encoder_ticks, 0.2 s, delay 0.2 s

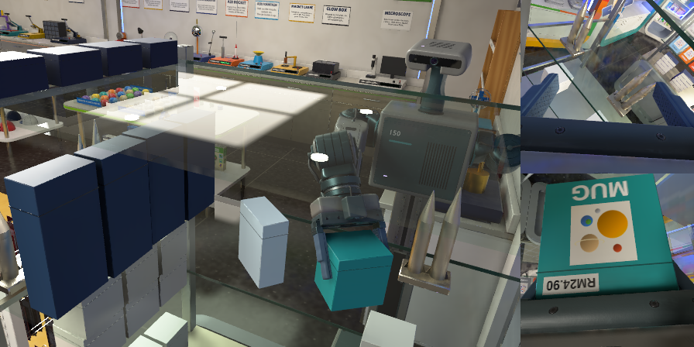R joints 89 -10 29 20 -79 -26, 913 -23 75, 53 43 -73, -63 78 0, 94. L joints 35 103 101 -113 67 65, 504 695 274, 81 47 -36, 59 -69 42, 110. Torso joints 937. Camera 1505 61 486, -84 -38 -40, -43 90 5
3062,1937,2375,2272,1145,1750,94,2451,3219,3192,759,2810,2790,110,937

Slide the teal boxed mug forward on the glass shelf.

2948,1924,2638,2185,1020,1861,84,2455,3215,3193,757,2814,2788,110,937
